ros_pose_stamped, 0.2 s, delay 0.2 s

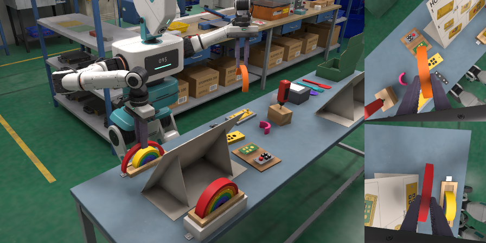R 467 -362 198, 0 0 -100, -100 10 0, 22. L 458 202 357, 22 -16 -96, -61 -79 -1, 24. Base. Camera 1305 -916 865, -64 58 -50, 67 74 0
right_pose: {position: {x: 0.4671, y: -0.3618, z: 0.1980}, orientation: {x: 0.672, y: -0.740, z: -0.002, w: 0.000}}
right_gripper: {position: 0.0220}
left_pose: {position: {x: 0.4579, y: 0.2020, z: 0.3571}, orientation: {x: 0.937, y: -0.322, z: 0.129, w: 0.041}}
left_gripper: {position: 0.0241}
base: {forward: 0.0000, left: 0.0000, turn_left: 0.000}

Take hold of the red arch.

right_pose: {position: {x: 0.4675, y: -0.3647, z: 0.1984}, orientation: {x: 0.672, y: -0.741, z: 0.001, w: 0.001}}
right_gripper: {position: 0.0174}
left_pose: {position: {x: 0.4261, y: 0.0933, z: 0.3573}, orientation: {x: 0.903, y: -0.407, z: 0.125, w: 0.065}}
left_gripper: {position: 0.0168}
base: {forward: 0.0002, left: -0.0001, turn_left: 0.000}
